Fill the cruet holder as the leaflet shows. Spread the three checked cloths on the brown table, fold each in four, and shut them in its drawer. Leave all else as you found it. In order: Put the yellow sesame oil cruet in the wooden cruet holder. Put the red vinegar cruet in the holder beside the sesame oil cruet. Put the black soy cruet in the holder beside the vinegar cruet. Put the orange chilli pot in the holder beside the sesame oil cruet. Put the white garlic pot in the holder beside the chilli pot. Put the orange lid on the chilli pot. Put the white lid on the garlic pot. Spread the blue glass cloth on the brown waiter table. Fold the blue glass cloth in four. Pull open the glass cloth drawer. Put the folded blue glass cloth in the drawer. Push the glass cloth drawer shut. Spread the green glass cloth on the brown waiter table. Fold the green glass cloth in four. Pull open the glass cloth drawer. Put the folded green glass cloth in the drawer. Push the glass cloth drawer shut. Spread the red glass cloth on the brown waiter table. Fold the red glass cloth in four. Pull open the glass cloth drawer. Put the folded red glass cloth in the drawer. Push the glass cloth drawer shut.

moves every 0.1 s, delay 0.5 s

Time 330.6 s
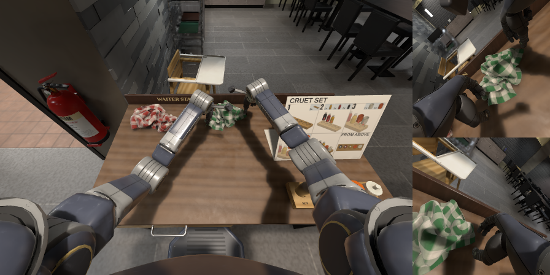C553 R551640406500600499530501595036t515522624i524572625m506572625r490540566l478539560e573596307 L500640387500600499484499401032t515477624i523430626m506430625r490460566l479461559e451610300 E500554

R500499499
hold
hold
R500502499e500496502 L499502499
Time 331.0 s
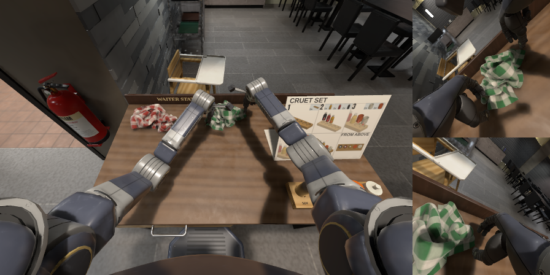C553 R551641408500600500530500595036t515522624i524572625m506572625r490540566l478539560e571594309 L501641389500600500484500401032t515477624i523430626m506430625r490460566l479461559e452609302 E500554

R500507499 L499507499
R500512499 L499512499
R499516499 L500516500
R499517500500501499500 L500518500
R499518500 L499518499
R499517500 L499517499
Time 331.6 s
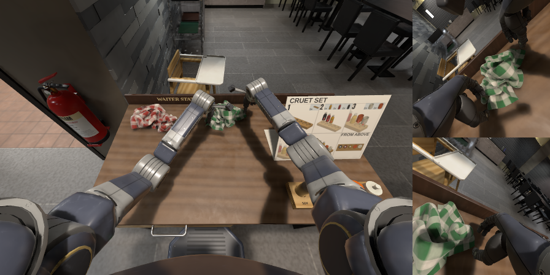C553 R551641408500600500530500595036t515522624i524572625m506572625r490540566l478539560e572594309 L501641389500600500484500401032t515477624i523430626m506430625r490460566l479461559e452609301 E500554

R500514499 L499515500
R500510499 L499511500
R500507499 L499507499
Li501499500
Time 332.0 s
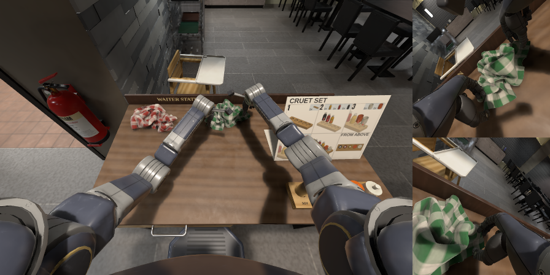C553 R551647409500600500530500595036t515522624i524572625m506572625r490540566l478539560e570595309 L501647390500600500484500401032t515477624i523430625m506430625r490460566l479461559e452610300 E500554

hold
Lm500499500
hold
hold
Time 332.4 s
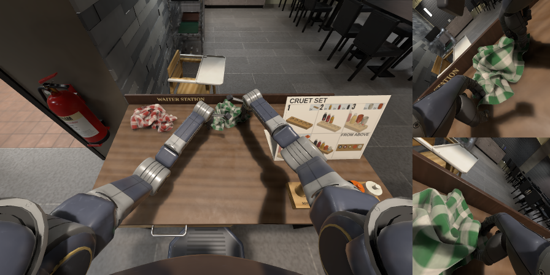C553 R551655409500600500531500595036t515522624i524572625m506572625r490540566l478539560e568596309 L501655390500600500484500401032t515477624i523430625m506430625r490460566l479461559e452611299 E500554

hold
hold
R499499498 Li500501500
hold
Lm500499501
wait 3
R500500499 L500501499
